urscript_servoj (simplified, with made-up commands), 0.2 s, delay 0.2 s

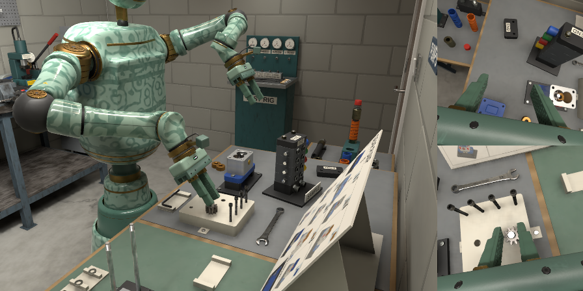R joints 75 61 -86 108 63 -67 -102, 555 -312 73, 58 0 -81, 0 -100 0, 23. L joints 121 29 -110 116 -135 85 67, 517 98 236, 57 -1 -82, 0 -100 1, 67. Torso joints 349. Base. Camera 908 -999 506, -41 84 -35, 90 43 0
right: servoj([1.3059, 1.0720, -1.5022, 1.8879, 1.0971, -1.1707, -1.7779])
right: rq_move(201)
left: servoj([2.1087, 0.5141, -1.9231, 2.0247, -2.3551, 1.4798, 1.1703])
left: rq_move(100)
set_torso([0.349])
set_base([0.000, 0.000, 0.0000])

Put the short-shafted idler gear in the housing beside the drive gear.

right: servoj([1.3035, 1.0714, -1.5029, 1.8848, 1.0944, -1.1665, -1.7793])
right: rq_move(255)
set_base([0.000, 0.000, 0.0006])
